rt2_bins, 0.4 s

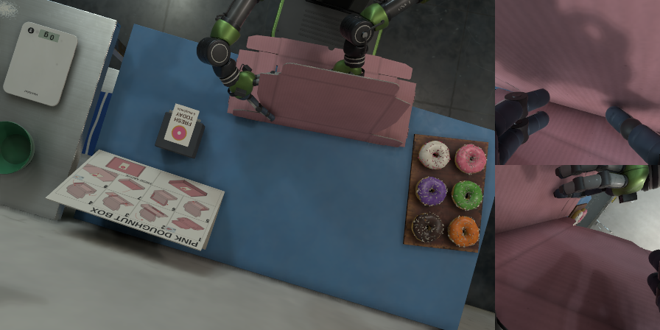R 538 -132 122, 2 99 -17, -68 14 72, 126, tips 0 -77 145, 12 73 147, -12 74 147. L 481 -4 26, 70 -39 -60, 30 92 -25, 52, tips 0 35 145, 12 -34 146, -12 -34 146. Base. Camera 793 -157 1377, -3 -1 -100, -28 96 0

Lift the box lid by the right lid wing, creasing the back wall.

0 109 127 116 130 93 124 0 128 130 128 128 129 128 128 128 128 128 128 128 128 128 128 123 128 128 128 128 128 128 128 128 128 128 128 128
